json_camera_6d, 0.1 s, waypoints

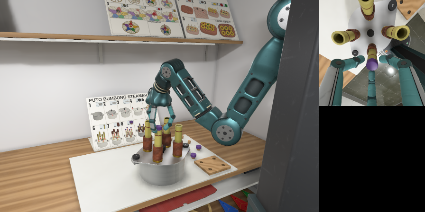R -5 82 840, -3 96 28, 61 24 -76, 42, tips 0 -29 152, 25 14 152, -25 15 152. Base. Camera 573, 2 -96 -28
{"arm": {"position": [-0.005, 0.082, 0.840], "rotation": [0.791, -0.150, 0.593, 0.611, 0.237, -0.755], "gripper": 0.042, "thumb": [0.000, -0.029, 0.152], "index": [0.025, 0.014, 0.152], "middle": [-0.025, 0.015, 0.152]}, "base": [0.000, 0.000, 0.000]}

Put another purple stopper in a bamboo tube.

{"arm": {"position": [0.012, 0.042, 0.853], "rotation": [0.794, -0.149, 0.590, 0.607, 0.241, -0.757], "gripper": 0.042, "thumb": [0.000, -0.029, 0.152], "index": [0.025, 0.015, 0.152], "middle": [-0.026, 0.015, 0.152]}, "base": [0.000, 0.000, 0.000]}
